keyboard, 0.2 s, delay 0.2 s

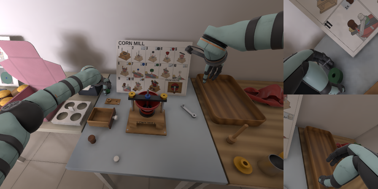R 283 300 417, 0 100 0, 85 0 53, 34, tips 13 16 104, 20 63 105, 5 63 105. L -213 489 559, 0 100 0, -10 0 -99, 49, tips 12 -8 105, 20 -70 105, 5 -70 105. Base. Camera 502, 0 68 73, 100 0 0

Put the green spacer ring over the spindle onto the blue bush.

L> x11 thumb 0 -6 0 index 0 5 0 middle 0 5 0
